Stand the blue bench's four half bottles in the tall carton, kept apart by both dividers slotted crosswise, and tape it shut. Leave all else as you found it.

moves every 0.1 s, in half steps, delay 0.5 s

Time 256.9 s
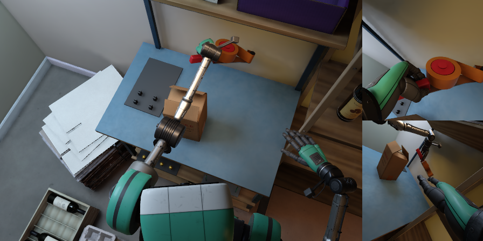C566 R586790334484593532459464584032t564599576i526641600m505650605r483636606l459610597e589796230 L514782446520598506534499406016t515473624i522442626m504443625r487444621l473444609e469763352

L505476486517528512500e471528504
Rt501500500 L505474484518530514500e469524505
R495498504i500501498 L507472482518532514500e460518510
R478500517500498500500t501500500i500501498 L505472484518532514500e451510514
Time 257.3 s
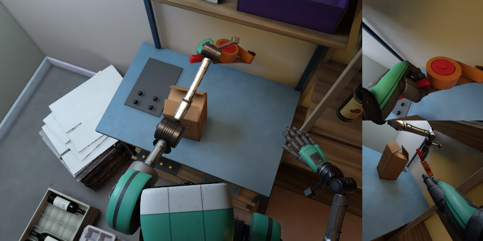C566 R586790334484593532459464584030t556604575i526644597m504653602r482645598l460622586e589796230 L514781446518598507532501405016t515474624i522443626m504443625r487444621l473444609e468764352

R455500536500496500500i500502497 L504476485518532514500e448504517
R433498554500496500500i500502497 L502476486517532512500e452502513
R420498567500494500500 L504476485517532512500e463506507
R414498572501494502500t499501500 L504476485517532512500
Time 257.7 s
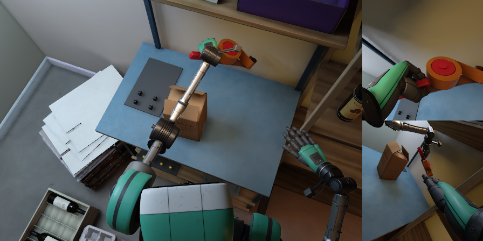C566 R586790334484593532459464584029t556604575i527643598m504653602r482645598l460623585e589796230 L515777444511598515513513402016t515474624i522443626m504443625r487444621l473444609e462769353

R414500572503494500500e504508579 L504476485518532514500t502464486i497523489
R414500572503494500500e491514589 L504476485518532514500e482512499
R412498573501494502500 L504478485518530514500
R410498574501494502500 L502476486517530512500
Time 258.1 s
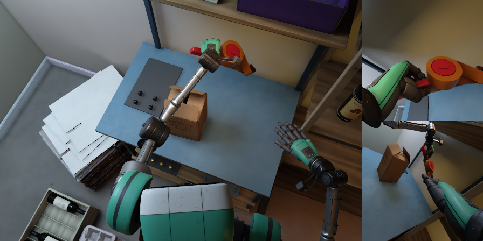C566 R578790341483593531457464583029t557603575i527641600m504653602r482645597l460623585e592795235 L516773441504597525488526404016t515474624i522443626m504443625r487444621l473444609e452770355

R410498574503492500500 L502478486515532514500
R410498574503492500500 L502478486515532514500
R412498573503494500500t499500500 L504476485518532514500
R410500570501494502500t498501500 L502476483518532514500
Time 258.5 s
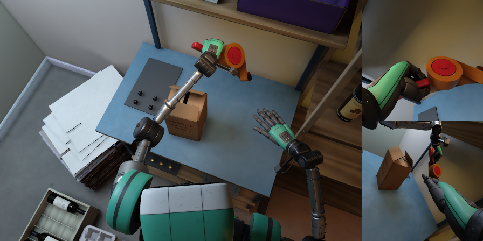C566 R560790356482593531453464581029t557603574i526641600m504653602r482645598l460623585e593796252 L517768438500593537463534414016t515474624i522443626m504443625r487443621l473443609e447773355

R406500565t499500500 L502476483518532514500
R399504555 L502476483517532512500
R394506541e433506554 L501476484517530512500
R389508528503504500500t500501500e439504545 L502476483515530514500
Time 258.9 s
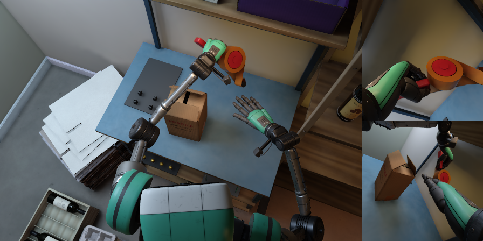C566 R542790371480593530450464578029t557603574i526641600m504653602r482645597l460623585e587797271 L517764436499588548441538429016t515474625i522444626m504443625r487443621l473443609e442774356

R387510519502506499500e461488541 L502474483516532515500t503463485m501506498r501505498l500502500
R386512515502506499500e481470544 L504476479516532515500
R391514514501506502500t500499500e479468546 L503478473518532514500
R400520510501510502500t500499500e459486535 L504482465517532512500
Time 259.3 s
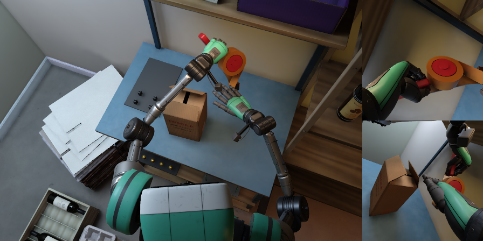C566 R523791385478593529448464577028t555604574i526641600m504653602r482645597l460623585e577797287 L518760434502581559423538450016t515475625i523444626m504443625r487443621l473443609e437773356

R412524506501514502500t500500501 L503486458515532514500t503463485l500503499
R423530500500518500500 L503488448515532514500
R432538496500520500500 L503490438516532515500
R444540492502520499500 L506494431516532515500
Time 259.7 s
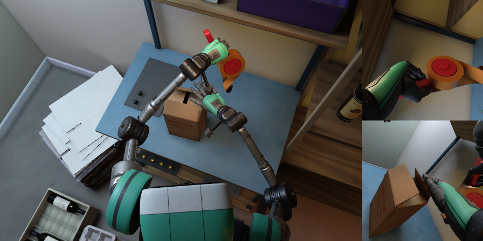C566 R500793390480593530450464579028t556604574i526641600m504653602r482645597l460623585e568794297 L519755431507574567410533473016t515474625i523444626m505443625r488443621l472443610e432771357

R454542489502516499500m501500500e469510498 L505498426516532515500
R467548489499514498500t501500500e488504501 L505500426515532514500
R476554488496510498500m504498502l500501499e493504498 L502502429515530514500
R480566487492508496500i500501498m504497504e498504497 L498510430514530515500
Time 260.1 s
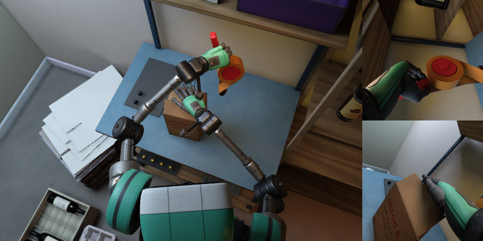C566 R482799392482593532458464583029t556604575i526641600m504653602r482645597l460623585e558794302 L520752423515566573403524498016t515474625i523444626m505443625r488443621l472443609e427770356

R482572486491504494500t499500500m505496505l500498502e502500499 L490518433512526513500
R487570490t500500499i499497502e502502499 L480536443506516508500t504463485i497523489m500505498l501503499
Ri499497501l500495506e499504498 L472544459502508503500
R495502506500500500500m505494507l500494508 L500490520500498497500
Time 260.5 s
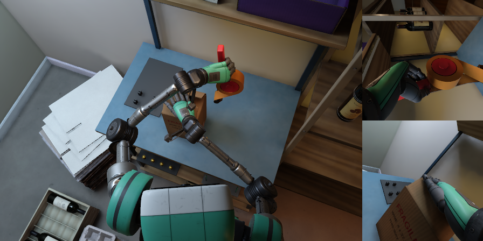C566 R473804390485592537469460586031t556604575i527643598m502656599r482645597l460624584e551796302 L522751407526559577403512523016t515474625i523444626m505443625r488443621l472443609e421771355

R496500508i499499499m505494508r500497504l500493508
Rt500500501i500499500m502496505l499495505 L509474526498498497500
Ri500499502m498500500l500498501
Ri500500501m497502498l499499500
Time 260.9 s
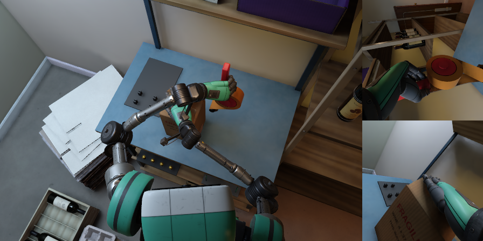C566 R471805389486590541474456586032t555604574i527645596m503657597r483648594l460628578e551796302 L522755392534554577408500540016t516474625i522444626m505443625r488444621l472444609e415772353

Rl499500498
Ri499500501r500500499l499502496
R504502502497500500500m500500499l499503494
R506504501490502497500l499504493 Lt501464485
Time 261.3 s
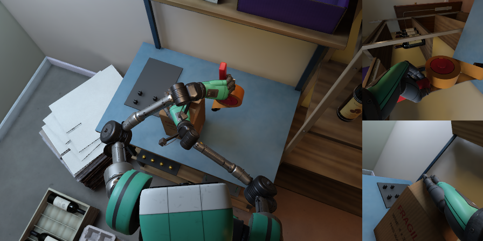C566 R469805390485589543474455585029t556604574i527643595m507651604r483645598l460620589e551796302 L522755395534554577408501540016t517474624i520443626m504443625r488444621l473445609e416772353

R504506499486504495500m500500499l499503495e499482516 L500498500498500501500
R502510499486504495500i499498503l500502499 L499498498
R499512498490504497500l501500502e498486511
R497514500494506499500i499497504l501500501e498492507
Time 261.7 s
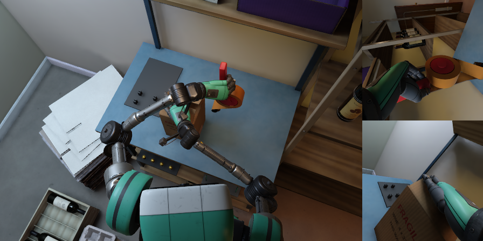C566 R470805389486590542473456586030t556604575i527643596m505654602r483644598l461618591e551796302 L522754395534554577408501540016t517474624i520443626m504443625r488444621l473445609e416772353

R496514498i499496505e496494505
R495516496496504498500i499496506e494496505
R492518496495506496500i500495506e492496506
R492520496t500500499e492496506
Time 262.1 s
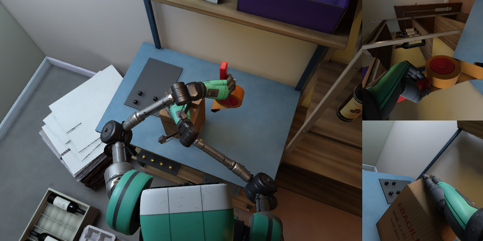C566 R470806389489592536474462589031t556604575i527646594m505653602r483644597l460623585e551793304 L522754395534555577408501540016t516474624i520443626m504443625r488444621l473445609e416771353

R491520494498502497500e495496504
R492516493498502497500i501494507e498494504
R490516490t500500501i502493508m500499501e498496504
R490518490498500497500t502499501m500499502e500496503
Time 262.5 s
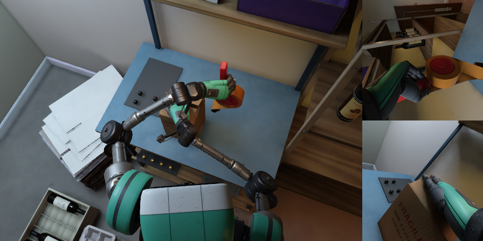C566 R470808389490593535477464590031t556604575i526647593m505653602r483644597l460623586e550792305 L522754395534555577408501540016t516474624i520443626m504443625r488444621l473445609e416771353

R490520490498500497500t500499501i503492509e500498503
R492520489498500497500t502499501i503492509m498499502e500496503
R492520489i503492509e500498503
R494514492t502499501m498499501r500499502
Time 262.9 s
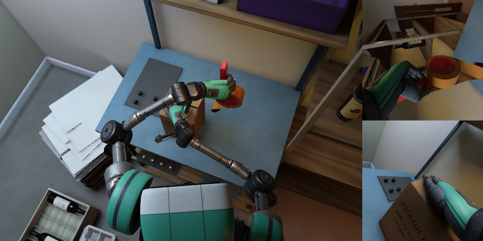C566 R469810389491593535480464591030t554605573i525646594m505654601r483644597l460623586e550791306 L522754395534555577408501540016t516474624i520443626m504443625r488444621l473445609e416771353

Rt503498501i502493508m498498502
Rm497498502r499499502
Rt504498501i502494507r499500501
R495510494498500497500t503498501i502492508m497498502
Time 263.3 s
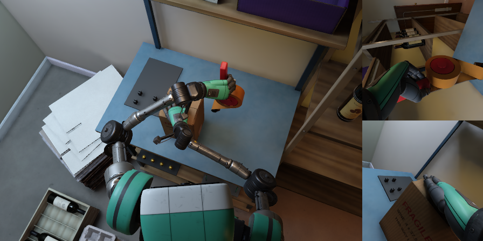C566 R468812388491593535482464592030t553605574i526644596m506655601r483645597l460623586e550790307 L522755395534555577408501540016t516474624i520443626m504443625r488444621l473445609e416772353

Rt503498501i502491509m497497503r498500500
R498510494t502499501i502490509r499499501 Lt500464485i499524488r500505498l501501500
Ri502493507
Ri502494505m497498502
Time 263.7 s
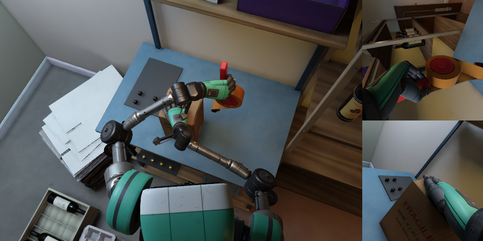C566 R468812388491593535482464592029t554604574i527643597m506654601r483645597l460623586e550790307 L522754395534555577408501540016t516474624i520443626m504443625r488444621l473445609e416772353

Rt501500500i502495504r499501499
Rt499500500i502495504 L494502492502500499500
R502510496496498495500t501500500i502495505m497498503r499500499e503488508 L487510482
R503510498497498492500t499500501i502496505r499500499e507482512 L480516473503500500500
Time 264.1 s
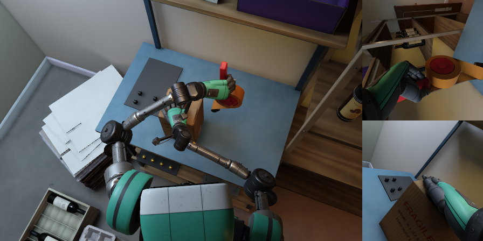C566 R467812388492593535482464591030t557603575i526642599m505653602r482645598l460623586e550790307 L522754395534555577408501540016t516474624i521443626m504443625r488444621l473445609e416772353

R503510498497500492500t496501501r500500499e507482512 L479516468506502501500
R503512498498500494500t497500501i502495505m498498502r500499500e506484511 L478520467506502501500
R506512501498500494500t499499501m498498502r501500501e507482510 L476522468506502501500
R507510500t501499502r501500501e506486508 L477520469
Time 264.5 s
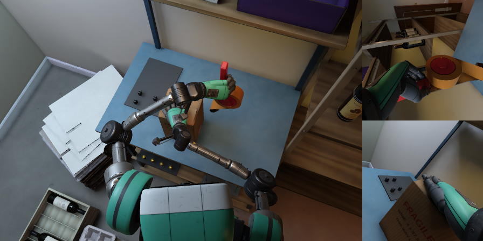C566 R467813388492593535482464591029t557604574i527642598m504654601r482646597l460623586e550790307 L522755395534554577408501540016t516474624i522443626m504443625r487444621l473445609e415772353

R506510498495500496500t500499502i501495505m498497503 L481518474503502500500
L488512481
Ri500495506
Rm498497504
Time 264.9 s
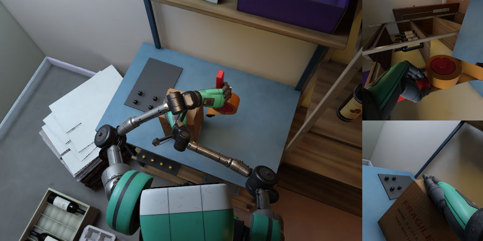C566 R468813388495593536480464591029t556604574i527643597m504654601r482645597l460623586e551787309 L517759389534552578409499540016t516474624i522443626m504443625r487444621l473445609e409774350

Rt498499503
Ri500495505 L500498500
Lr501506497l501502499
Ri499495505m498496504
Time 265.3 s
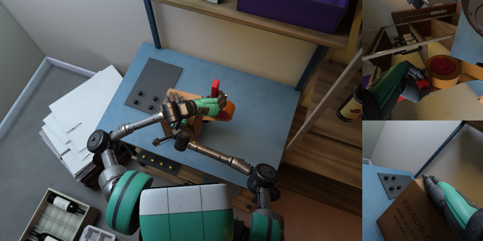C566 R468813388496593536479464591030t557604574i528643597m504654601r482645598l460623586e552785310 L513763383535550579409498541016t516474624i522443626m504443625r487444621l473445609e403775346

hold
Rt498500502m499497503
L499494498
Ri499496504
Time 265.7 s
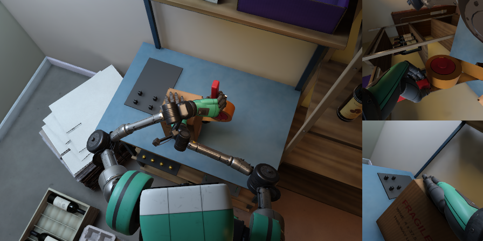C566 R468812388496593536479464591030t556604574i528643597m504654602r482645598l460623586e552785310 L513763383535550579409498541016t516474624i522443626m504443625r487444621l473445609e402775346

Rt499499502m499497503
Rt498500502
hold
hold
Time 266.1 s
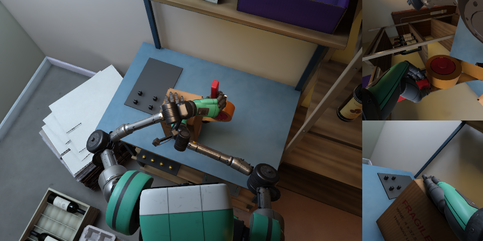C566 R468812388496593536479464591030t556604575i527643597m504654602r482645598l460623586e552785310 L513763383535550579409498541016t516474624i522443626m504443625r487444621l473445609e402775345

Rt499499502 Le507508500
Rt499499502 L502498499e521530494
Rt498500502 Le536550491
Rm500496504 Le545556487
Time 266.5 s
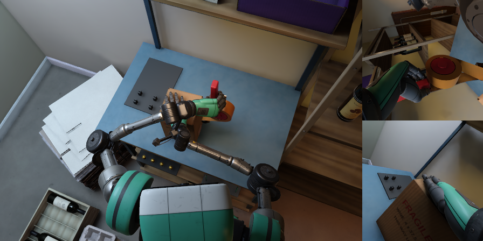C566 R468813388496593536479464591030t556604575i527643597m504654601r482645598l460623586e552785310 L513762383535550579409498541016t516474624i522443626m504443625r487444621l473445609e402775346

Ri499496505 Le550558483
Rt499499502 Le542544486
Rt499499501
Rt497500501m500495505
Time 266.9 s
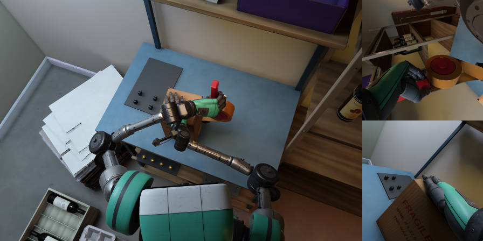C566 R468813388496593536479464591030t556604575i527643597m504654601r482645598l460623586e552785310 L513762383535550579409498542016t516474624i522443626m504443625r487444621l473445609e404777345

Ri499496504
Rt499500502
Rm500495506
Rt497500502 L494506505502500499500
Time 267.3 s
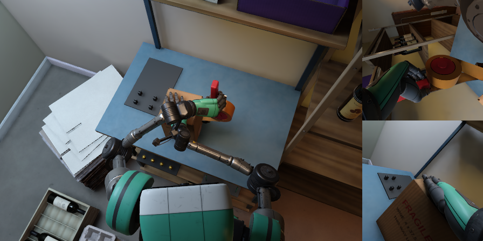C566 R468813388496593536479464591030t556604575i527643597m504653601r482645598l460623586e552785310 L513762383535550579409498541016t516474624i522443626m504443625r487444621l473445609e413789342

L478518514503498498500
Rm499496505 L468526521504496502500
L470524520506496508500
L481516514510498513500
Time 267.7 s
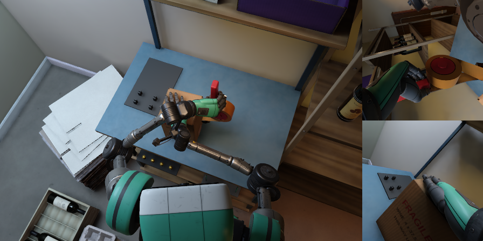C566 R468813388496593536479464591030t556604574i527643597m504653602r483645598l460623586e552785310 L513762383535550579409498541016t516474624i522443626m504443625r487444621l473445609e414789342

Ri499497504m500496504 L493508508510498517500
Rm500497504 L500502503509498523500i498525487m500504499l499500500
Rm500496504 L500498500511500524500
Ri499498503m500497504 L497498500511500524500
